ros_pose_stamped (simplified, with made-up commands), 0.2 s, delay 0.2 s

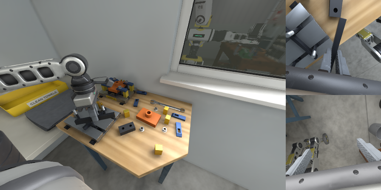R 269 -419 206, 0 0 -100, -7 -100 0, 110. L 264 323 146, -11 -9 -99, -75 -65 15, 11. Base. Camera 118 37 457, 71 34 -61, 43 -90 0
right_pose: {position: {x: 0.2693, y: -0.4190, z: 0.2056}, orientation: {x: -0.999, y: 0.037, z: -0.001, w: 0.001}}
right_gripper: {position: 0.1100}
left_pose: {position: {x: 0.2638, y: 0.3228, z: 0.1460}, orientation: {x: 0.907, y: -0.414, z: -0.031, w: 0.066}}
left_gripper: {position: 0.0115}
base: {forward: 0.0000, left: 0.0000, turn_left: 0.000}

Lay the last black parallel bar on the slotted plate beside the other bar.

right_pose: {position: {x: 0.2692, y: -0.4191, z: 0.2056}, orientation: {x: -0.999, y: 0.037, z: -0.002, w: 0.001}}
left_pose: {position: {x: 0.2809, y: 0.3757, z: 0.1551}, orientation: {x: 0.962, y: -0.270, z: -0.013, w: 0.042}}
left_gripper: {position: 0.0000}
base: {forward: -0.0002, left: 0.0000, turn_left: 0.000}
